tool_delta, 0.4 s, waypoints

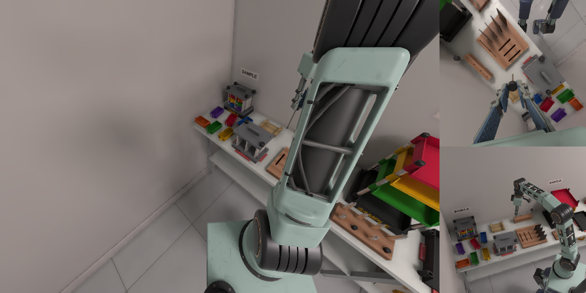R 322 355 511, 2 100 0, -95 2 -30, 23. Base. Camera 647, 0 78 63, 100 0 0

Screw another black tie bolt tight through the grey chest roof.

R467568492500499406477 B500500500
